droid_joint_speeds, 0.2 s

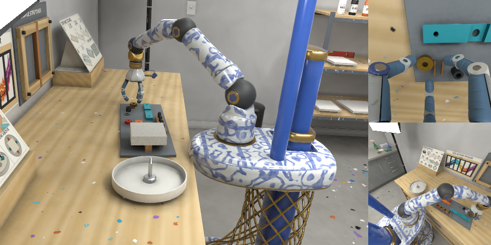R joints 41 50 -9 68 9 64 -117, 466 -415 913, 0 2 -100, 40 92 2, 55, tips 0 -35 147, 31 18 147, -31 18 147. Torso joints 531. Base. Camera 357 1231 1475, -8 -92 -38, -100 5 8

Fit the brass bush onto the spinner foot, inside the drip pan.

[0.12, 0.30, 0.02, -0.47, 0.01, 0.16, -0.03, 0.61, 0.000, 0.000, 0.000, 0.000, 0.000, 0.000, 0.000, 0.000, 0.000, 0.000, 0.000, 0.000, 0.00]
